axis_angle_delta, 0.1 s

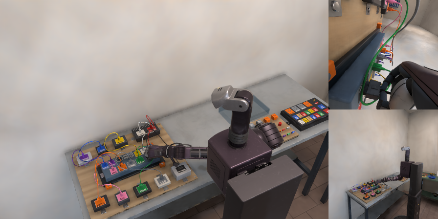R 524 182 87, 88 11 -46, -2 98 18, 0, tips 12 32 90, 16 45 92, 6 38 53, -9 36 47, -18 35 43. Base. Camera -523 495 1311, 70 -28 -65, -42 -91 -6

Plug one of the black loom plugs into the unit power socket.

position: -0.1 -0.2 -0.8; rotation: 0.29 0.54 0.79 4.4; thumb: 0.4 1.1 -0.6; index: 0.2 -1.2 -0.7; middle: 0.0 0.0 0.1; ring: 0.0 0.0 0.0; little: 0.0 0.0 0.0
